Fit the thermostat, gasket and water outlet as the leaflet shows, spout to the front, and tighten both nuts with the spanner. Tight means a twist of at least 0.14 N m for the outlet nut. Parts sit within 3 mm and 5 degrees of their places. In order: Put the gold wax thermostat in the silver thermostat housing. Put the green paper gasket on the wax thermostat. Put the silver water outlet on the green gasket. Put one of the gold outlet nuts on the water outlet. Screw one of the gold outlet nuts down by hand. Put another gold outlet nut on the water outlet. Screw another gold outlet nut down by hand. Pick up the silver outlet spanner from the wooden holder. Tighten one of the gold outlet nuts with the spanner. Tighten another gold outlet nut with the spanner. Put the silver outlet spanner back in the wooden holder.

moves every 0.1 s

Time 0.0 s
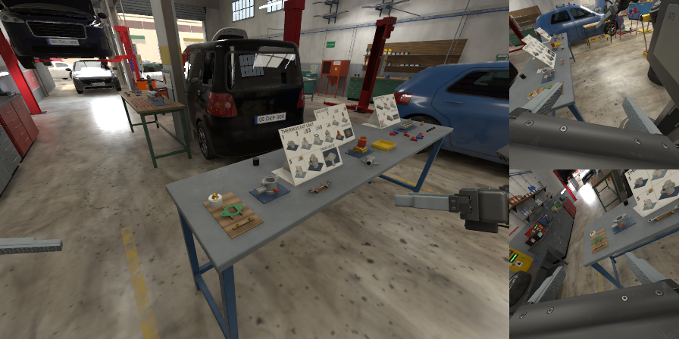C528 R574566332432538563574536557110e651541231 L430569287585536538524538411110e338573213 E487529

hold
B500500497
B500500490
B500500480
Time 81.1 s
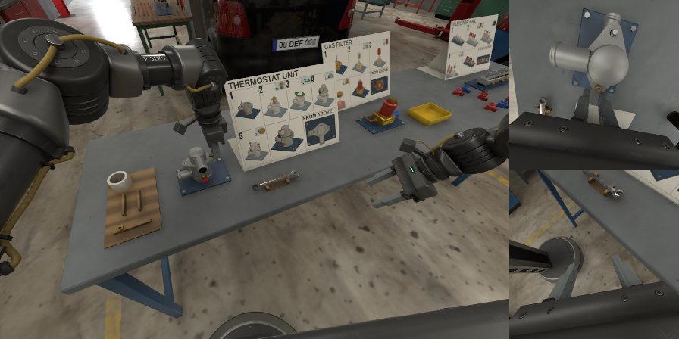C548 R578618328444582509516500599064e651553269 L467618367500600500462500592017e433531316 E493548

L500499512
L497499512
L496501504
L495501497
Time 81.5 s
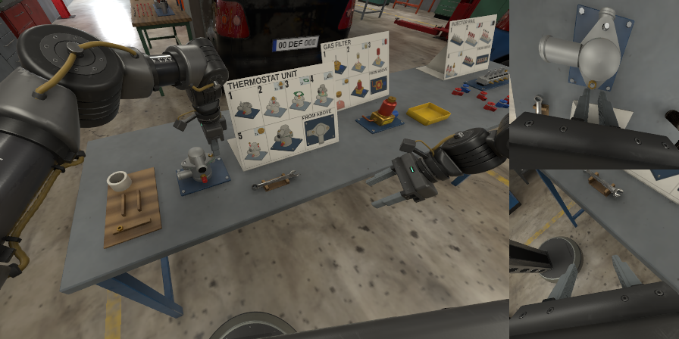C548 R578618328443582509516500599064e651553269 L465618370500600500462501592017e436533317 E493548

L496500495
L496499495
L494499494
L495499495
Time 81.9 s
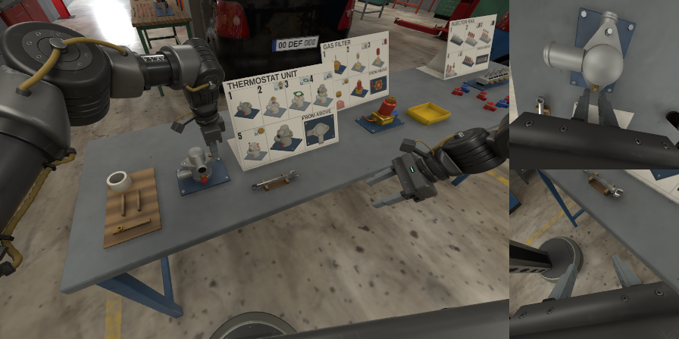C548 R578618328443582509516500599064e650553269 L464617369500600500462500592017e432532317 E493548

hold
L499499498
L501500499
hold
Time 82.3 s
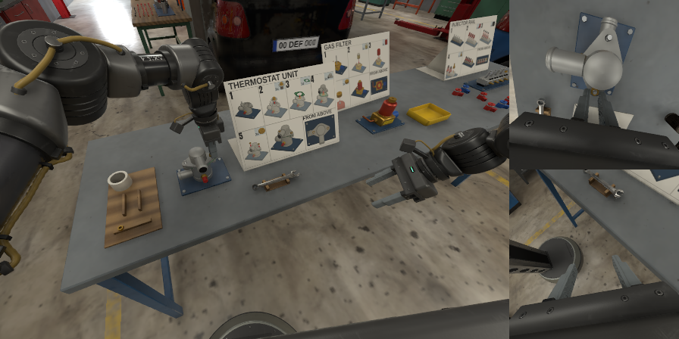C548 R578618328443582509516500599064e651553269 L464617368500600500461500592017e432532317 E493548

hold
hold
hold
L497500499500500500493
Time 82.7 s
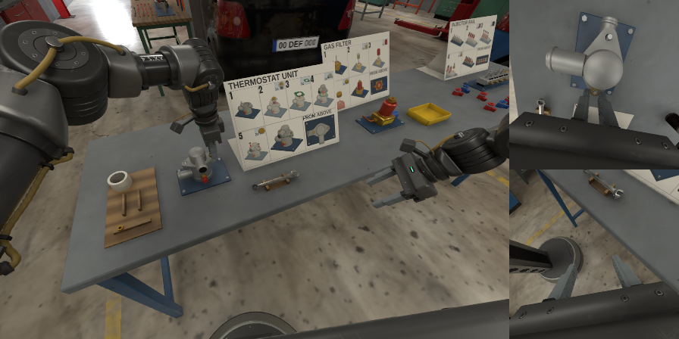C548 R578618328444582509516500599064e651553269 L464617368500600500462500592017e432532317 E493548

L496500498
hold
L498499500500501500500
L499500500500500500500
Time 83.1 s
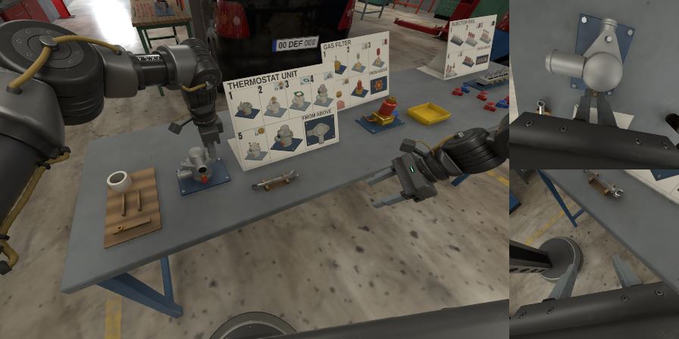C548 R578618328443582509516500599064e651553269 L463618368501600500462500593013e431532317 E493548

hold
hold
hold
hold
L499500500500500500513
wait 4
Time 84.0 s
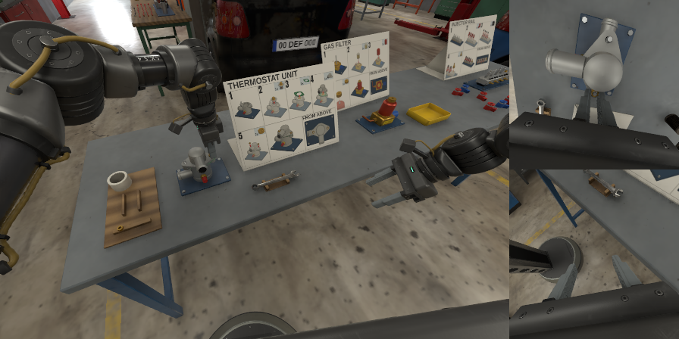C548 R578618328443582509516500599064e651553269 L463618368501600500461500592013e431532317 E493548

hold
hold
hold
hold
L501499499
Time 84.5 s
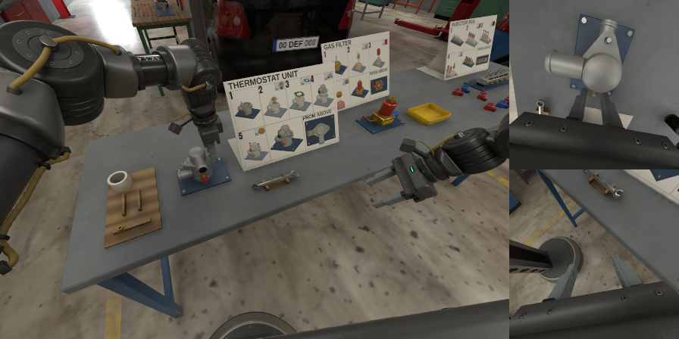C548 R578618328443582509516500599064e651553269 L463618368501600500461500592026e431532317 E493548

hold
L500490500
L500478500
L496470495500499500500
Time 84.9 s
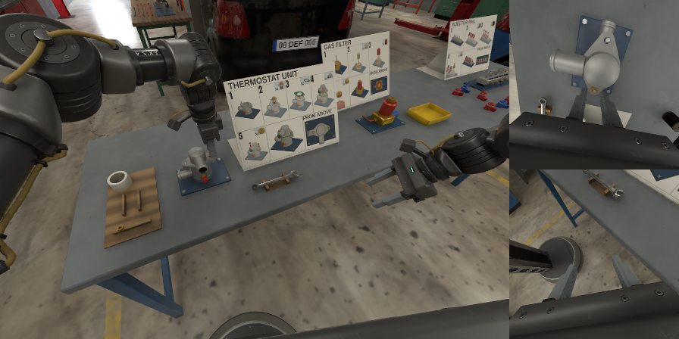C548 R578618328444582509516500599064e651553269 L464613368501600500461500592026e431529316 E493548

L489470488500497500500e484472491
L477479478500493500500e465473489
L466491468500490500500
L460500463500488500500
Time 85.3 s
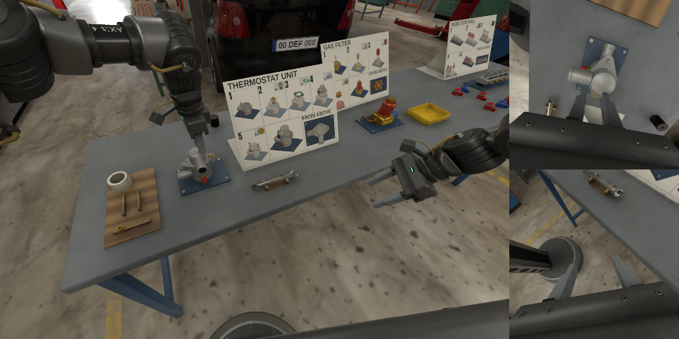C548 R578618328443582509516500599064e651553269 L455605360500600500454500589026e417520312 E493548

L459503462499488500500e445491482
L461507463499489500500e452492480
L462512462499490500500e453498480
L463516463499491500500
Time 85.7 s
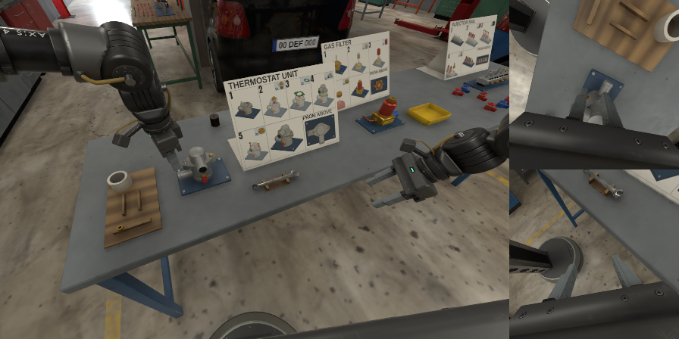C548 R578618328443582509516500599064e651553269 L439607345500600501440500580026e396518305 E493548

L462519464499492500500
L462520464499492500500
L462520464500491500500
L464519465500491500500
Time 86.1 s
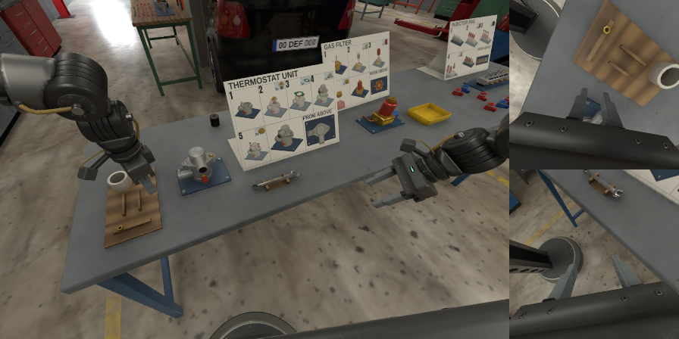C548 R578618328443582509516500599064e651553269 L424616330500600500431500572026e378523296 E493548

L464519465500492500500e465512474
L465519466499493500500
L467517468499493500500
L473514474500494500500e474517476
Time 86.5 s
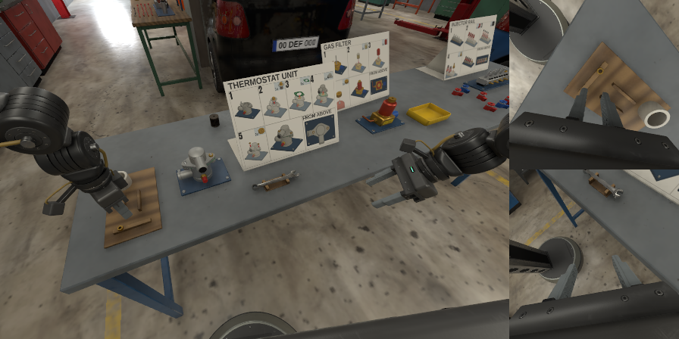C548 R578618328443582509516500599064e651553269 L409623316500600500423500564026e363529285 E493548

L481510481500495501500
L489505490
hold
L500500500
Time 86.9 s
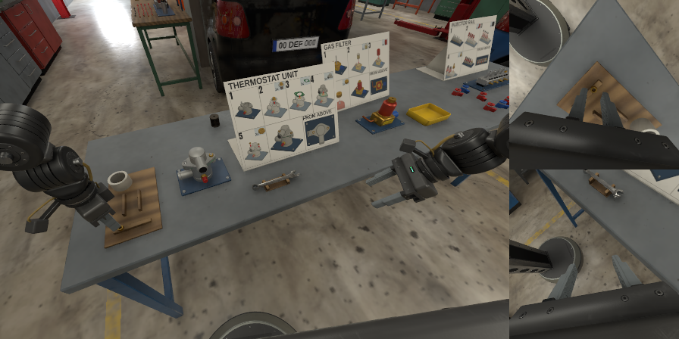C548 R578618328443582509516500599064e651553269 L404626311500600500420500561026e358532280 E493548

hold
hold
L498510499
L497519498
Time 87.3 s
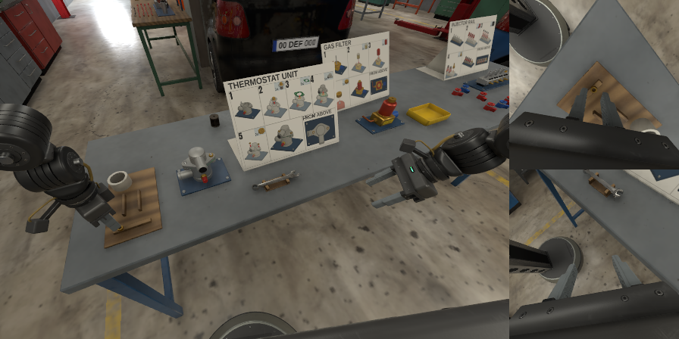C548 R578618328443582509516500599064e651553269 L403627311500600500421500561026e358533281 E493548

L498523498
L499519500
L500511500
hold
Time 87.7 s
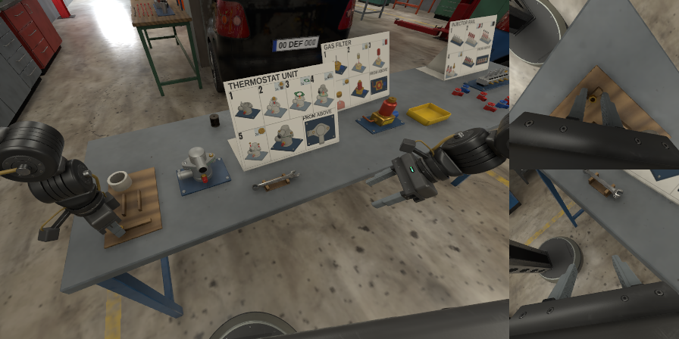C548 R578618328444582509516500599064e651553269 L403635310500600500420500561026e358538282 E493548

hold
hold
hold
L500500500500500500483
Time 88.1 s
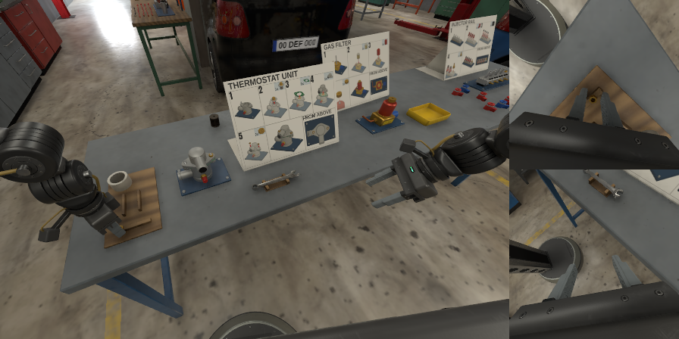C548 R578618328443582509516500599064e651553269 L403635310500600500420500561026e358538282 E493548

hold
hold
hold
L500493500
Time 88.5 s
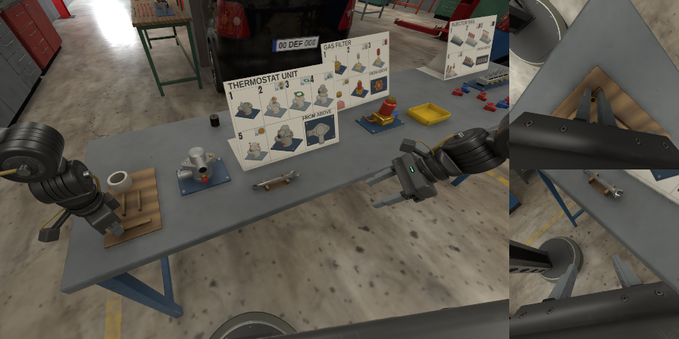C548 R578618328443582509516500599064e651553269 L403635310500600500420500561013e358538282 E493548

L500481501
L504470506
L511466514500499500500
L520470526500498500500e521477517
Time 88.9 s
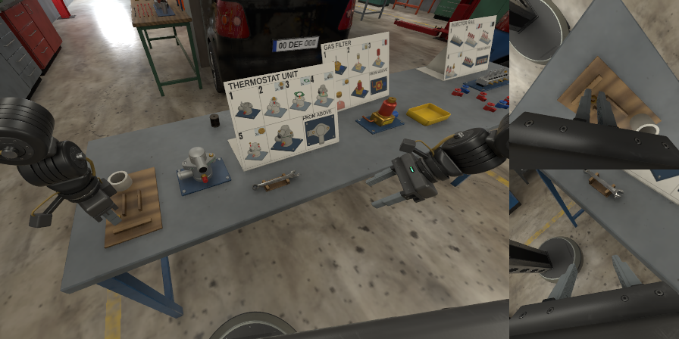C548 R578618328444582509516500599064e651553269 L406623315500600501420500560013e359532282 E493548

L528478536e531480528
L532485542500498500500e536486532
L533488544500498500500
L532488544500498500500
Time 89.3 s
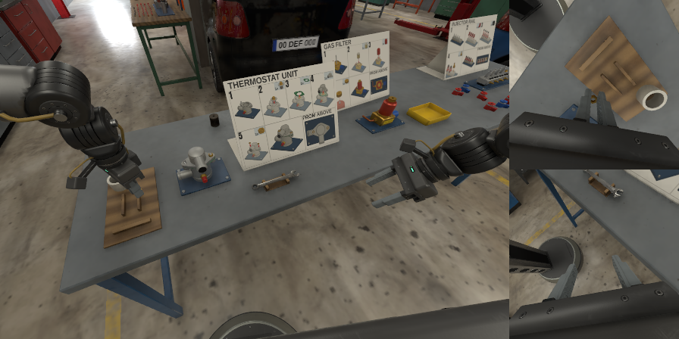C548 R578618328444582509516500599064e651553269 L419616331499600500418500558013e373525294 E493548

L532487543501498500500
L532488543501497500500
L532488543
L531491540500498499500
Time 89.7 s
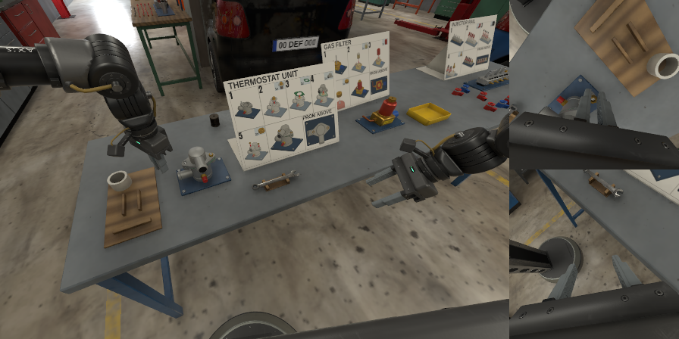C548 R578618328444582509516500599064e651553269 L431612347499600500417500555013e391523305 E493548

L529498533e539501518
L523505523501499500500e532503514
L517510513
L510510505
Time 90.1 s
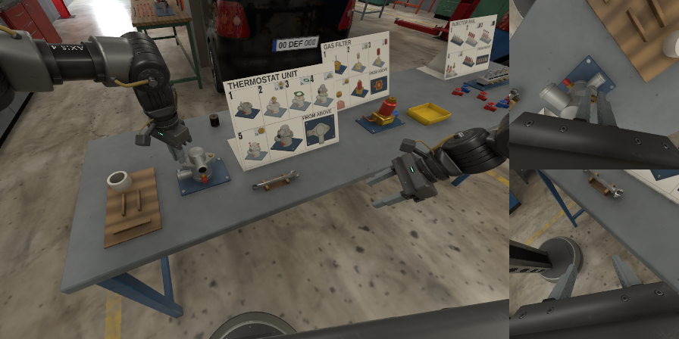C548 R578618328443582509516500599064e651553269 L441614357500600500416500554012e404525311 E493548

hold
hold
L500500500
hold
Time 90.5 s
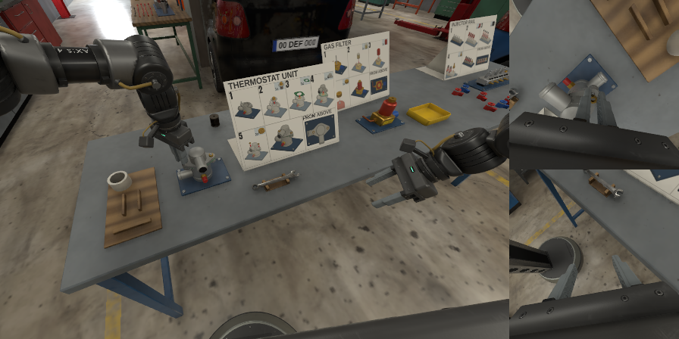C548 R578618328444582509516500599064e651553269 L442614358500600500416500554012e406526312 E493548

hold
hold
hold
L499500499
L499502499
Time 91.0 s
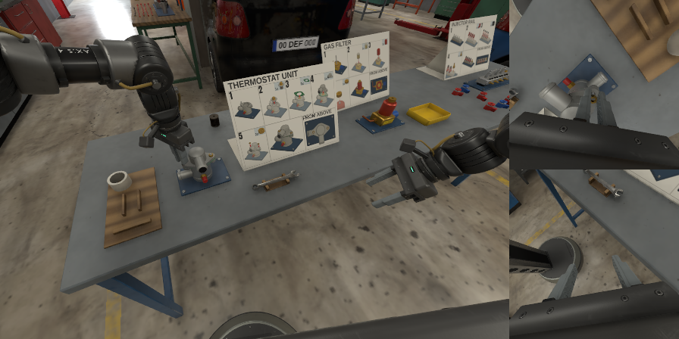C548 R578618328443582509516500599064e651553269 L442614358500600500416500554012e405526312 E493548

L500503499
L500504500
L500504500
L500505500
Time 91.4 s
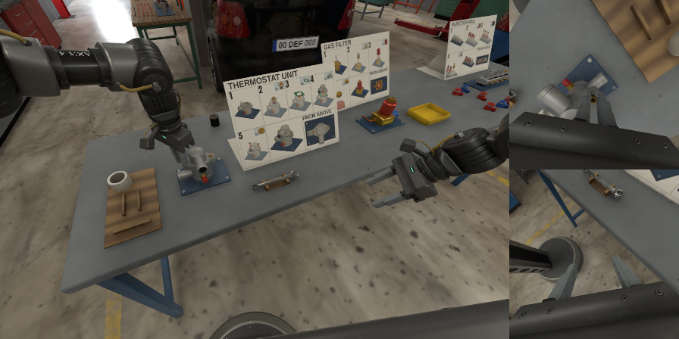C548 R578618328443582509516500599064e651553269 L442616358500600500416500554012e405527312 E493548

hold
L500500500
hold
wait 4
L500500500500503500500
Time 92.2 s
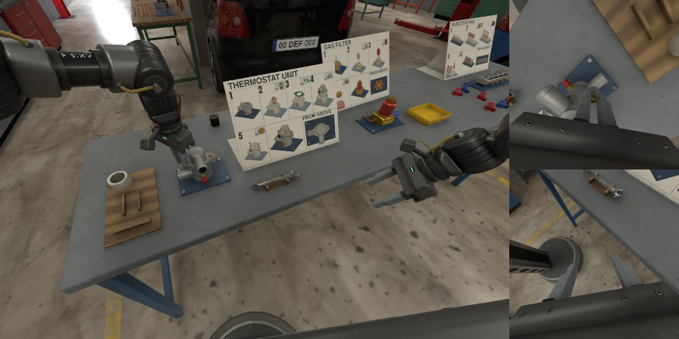C548 R578618328443582509516500599064e651553269 L442616358500600500416500554012e405527312 E493548

L499500500500519500500
L498500501500537500500
L498500502500547500500
L499500502500548500500e506489498
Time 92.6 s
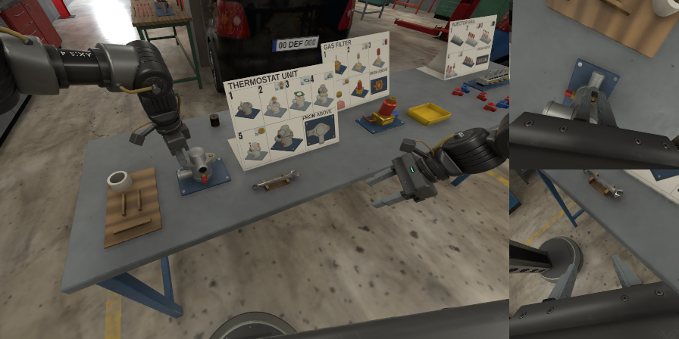C548 R578618328443582509516500599064e651553269 L441617358500600500453500588012e406526312 E493548

L499500503500548500500
L500500503500546500500
L500500502500530500500
hold
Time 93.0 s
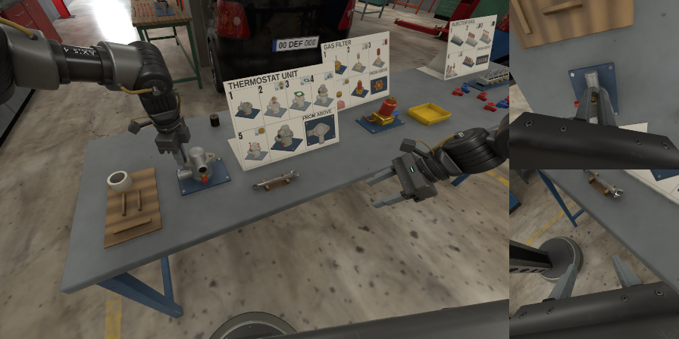C548 R578618328443582509516500599064e651553269 L441617359500600500504500600012e409522311 E493548

hold
hold
L500500500500500500510
L500500500500500500504
hold
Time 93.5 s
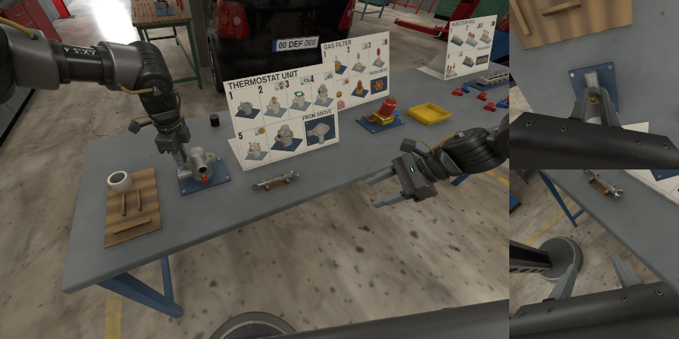C548 R578618328443582509516500599064e651553269 L441617359500600500504500600022e409522311 E493548

hold
hold
L499502500500502500500
L500503500
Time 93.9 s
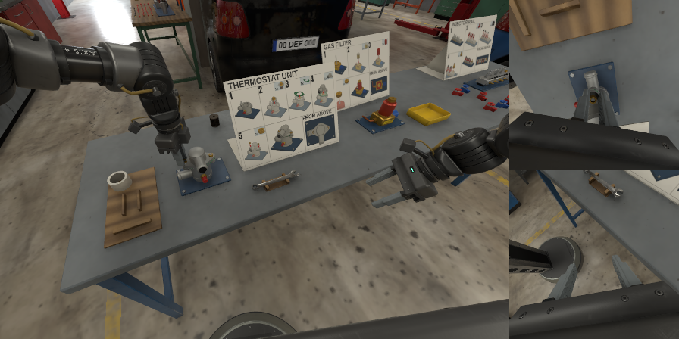C548 R578618328443582509516500599064e651553269 L441617359500600500506500600016e409522311 E493548

hold
hold
hold
L497500501
L495500502
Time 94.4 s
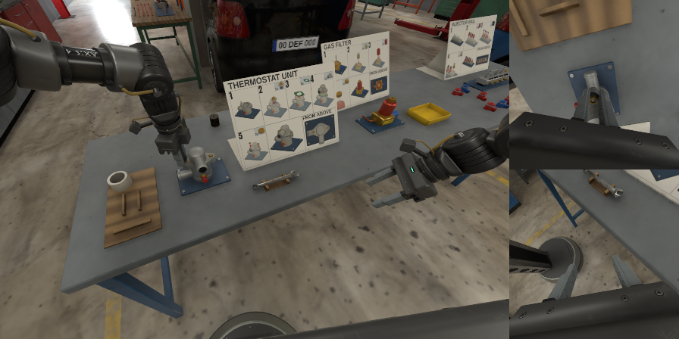C548 R578618328443582509516500599064e651553269 L441617360500600500506500600016e409523312 E493548

L495500503
L496500504
L497500506
L498500506501500500500
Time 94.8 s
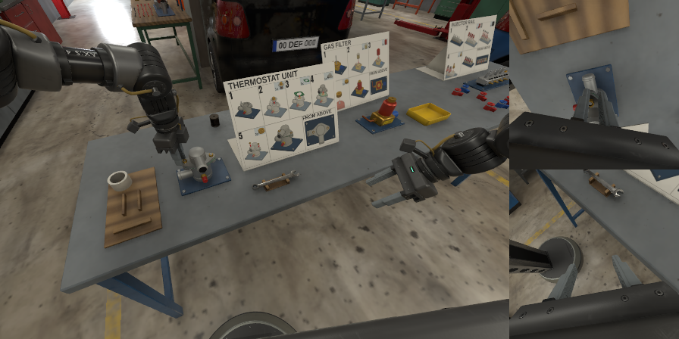C548 R578618328443582509516500599064e651553269 L439617361500600499506501600017e409523312 E493548

L497500497
L497499487
L499499487
L502499494
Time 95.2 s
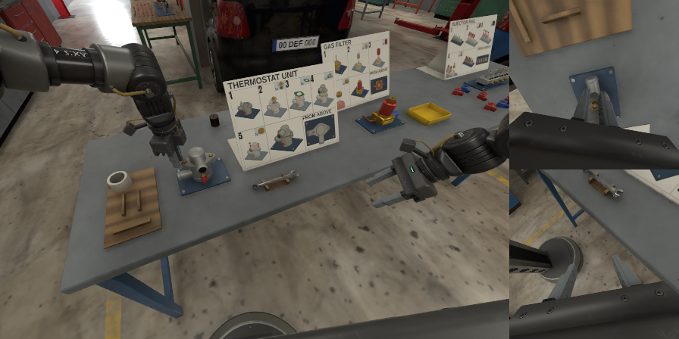C548 R578618328443582509516500599064e651553269 L438617358500600500506500600016e406522310 E493548

L504500501
L505500504
L508500504
L508500502
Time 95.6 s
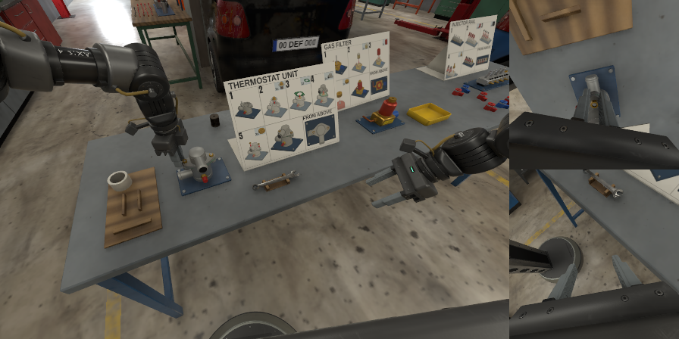C548 R578618328444582509516500599064e651553269 L440617358500600500506500600017e407522311 E493548

L505500503
L499500504
L496500505
L495500505
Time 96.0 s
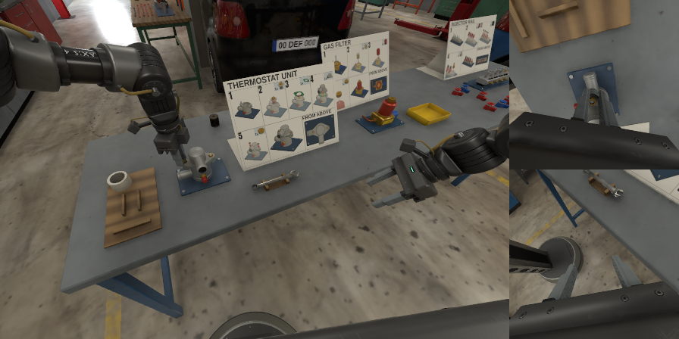C548 R578618328443582509516500599064e651553269 L440617360500600500506500600017e408523312 E493548

L496500507
L497500507
L498500497
L497500486
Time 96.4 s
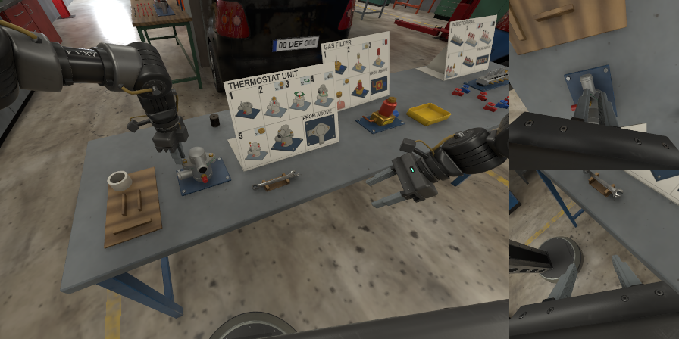C548 R578618328444582509516500599064e651553269 L439617361500600500506500600016e408523311 E493548

L498499486
L501499494
L504500501
L505501504
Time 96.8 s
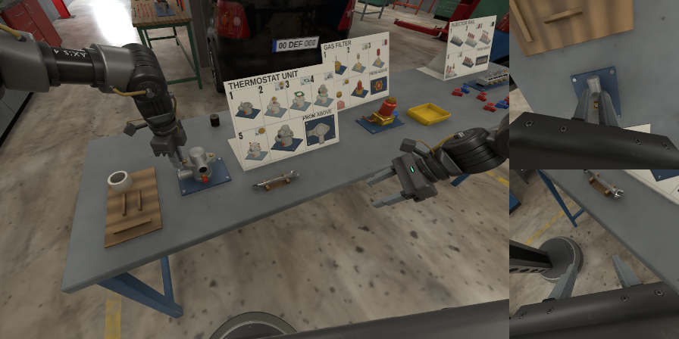C548 R578618328444582509516500599064e651553269 L439617358500600500506500600016e406523311 E493548

L508501504
L508501502
L505500503
L499500504
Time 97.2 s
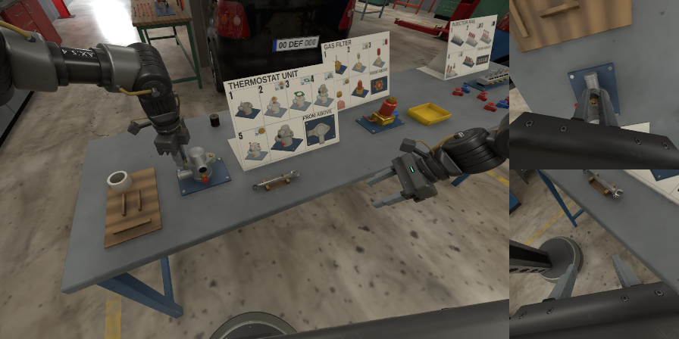C548 R578618328444582509516500599064e651553269 L441617359500600500506500600016e408523311 E493548

L496500505
L495500505
L496500507
L497500507
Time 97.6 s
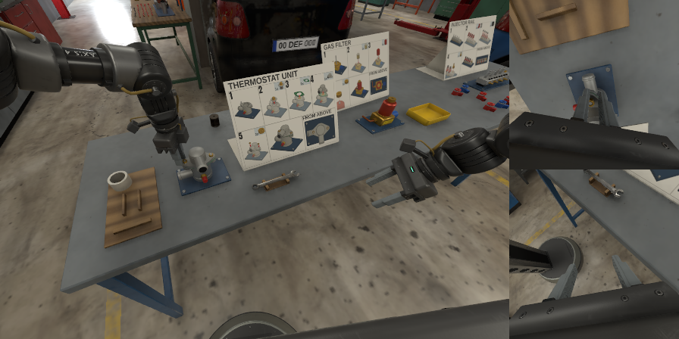C548 R578618328444582509516500599064e651553269 L439617361500600500506500600017e409524312 E493548

L498500497
L497500486
L498499486
L501499494
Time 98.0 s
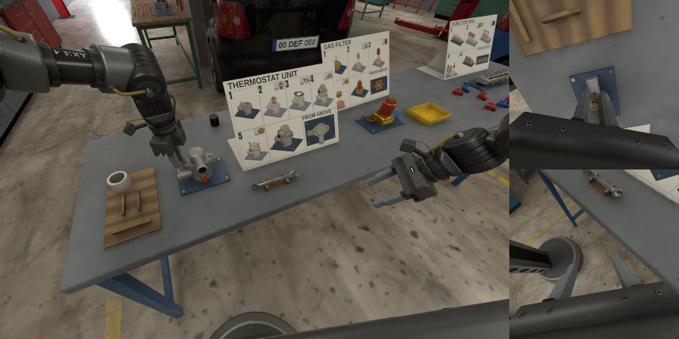C548 R578618328443582509516500599064e651553269 L438617358500600500506500600016e405523310 E493548

L504500501
L505501504
L508501504
L508501502
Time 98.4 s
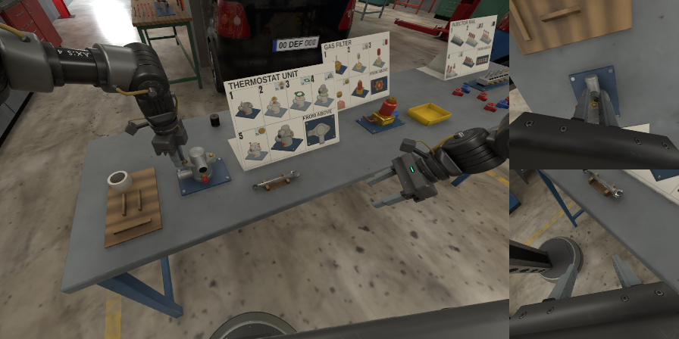C548 R578618328444582509516500599064e651553269 L440617359500600500506500600017e407523311 E493548

L505500502
L499500504
L496500505
L495500505
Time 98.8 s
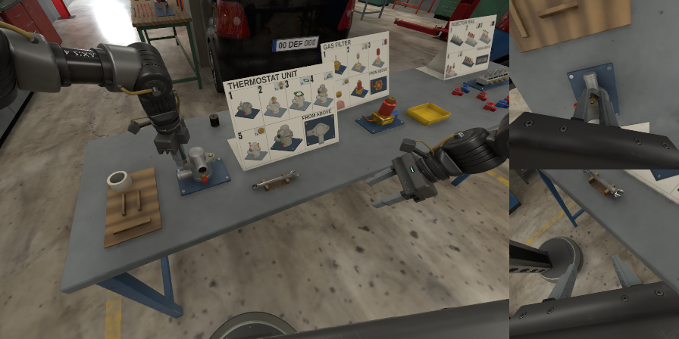C548 R578618328443582509516500599064e651553269 L440617360500600500506500600017e408524312 E493548

L496500507
L497500507
L497500497
L497500486
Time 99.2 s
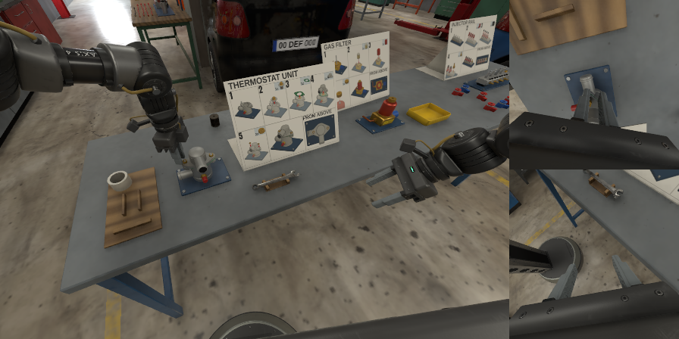C548 R578618328444582509516500599064e651553269 L439617361500600500506500600017e408524312 E493548

L498499487
L502499494
L504500501
L505501504
